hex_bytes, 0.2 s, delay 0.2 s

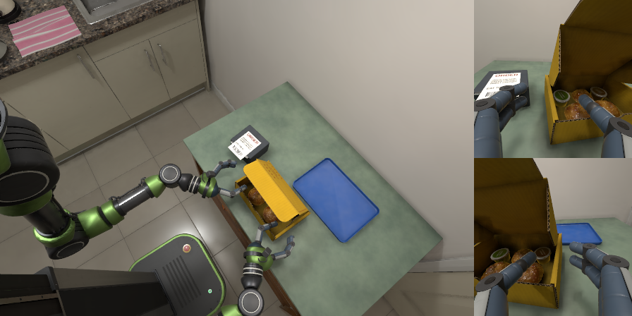R 155 858 130, 71 22 67, 69 0 -73, 50, tips 0 -34 145, 12 33 146, -12 33 146. L 9 854 330, 90 22 38, 39 0 -92, 79, tips 0 49 146, 12 -48 147, -12 -48 147. Base. Camera 1830, 1 90 43, 100 -1 0

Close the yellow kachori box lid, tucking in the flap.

8628177297D18007A59A38008008008008008008008008007F07287E479D5EF8955E1800800800800800800800800800800800800
